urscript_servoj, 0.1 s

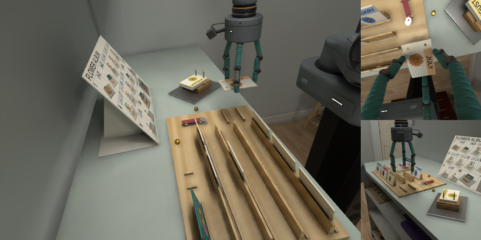R joints -63 112 16 114 -16 59 86, 335 -99 135, 0 0 -100, 48 -88 0, 87. Torso joints 748. Camera 606 514 461, -9 -81 -58, -98 17 -9
servoj([-1.0990, 1.9605, 0.2740, 1.9903, -0.2794, 1.0250, 1.5092])
rq_move(81)
set_torso([0.748])

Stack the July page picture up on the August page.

servoj([-1.0764, 1.9497, 0.2937, 1.9584, -0.2839, 1.0399, 1.3532])
rq_move(103)
